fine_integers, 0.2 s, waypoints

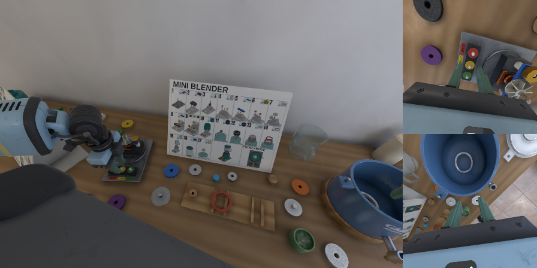R 463 -336 215, 0 1 -100, -50 -87 -1, 38. L 353 407 68, 0 -1 -100, 94 33 0, 32. Base. Head 22 48. Camera 193 30 553, 62 25 -74, 37 -93 0
46287,-33613,21506,-30261,8138,-46,3750,35309,40712,6803,18134,25590,-62,3201,0,0,0,3835,8365

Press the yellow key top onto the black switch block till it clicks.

46271,-33624,21506,-30260,8138,-48,3750,35474,40721,11077,16268,26855,-11,3200,-3,6,1,3833,8365
